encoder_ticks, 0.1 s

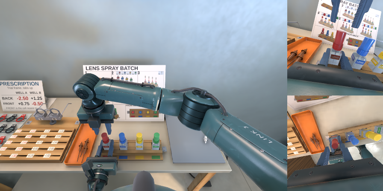R joints 75 -14 -82 69 73 -95 80, 402 157 941, -2 0 -100, 1 -100 0, 37. L joints 20 44 -86 113 -65 -79 -73, 402 158 850, 100 1 -8, 1 -100 0, 31. Torso joints 425. Base. Head 0 40. Camera 114 0 1363, 76 0 -64, 0 -100 0
2906,1890,1114,2828,2883,963,2959,37,2276,2543,1069,3331,1311,1150,1223,31,425,0,0,2048,2049,2504

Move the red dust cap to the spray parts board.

2885,1888,1092,2812,2870,991,2950,37,2276,2543,1069,3331,1311,1150,1223,21,425,0,0,2048,2048,2504
